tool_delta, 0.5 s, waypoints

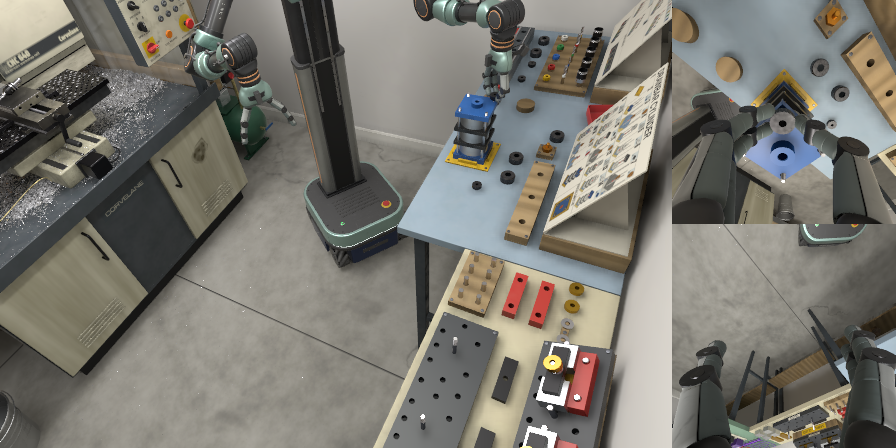R -314 769 1083, 7 99 -10, 91 -2 42, 126, tips 0 -75 146, 12 74 147, -12 74 147. L 352 817 1184, 0 100 1, 22 1 -97, 21, tips 0 20 145, 12 -18 146, -12 -19 146. Base. Camera 1866, -11 74 66, 99 15 0

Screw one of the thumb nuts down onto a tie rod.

R500500500500500500500 L499500500500500569482t500476489i500517493m500518493 B500500500
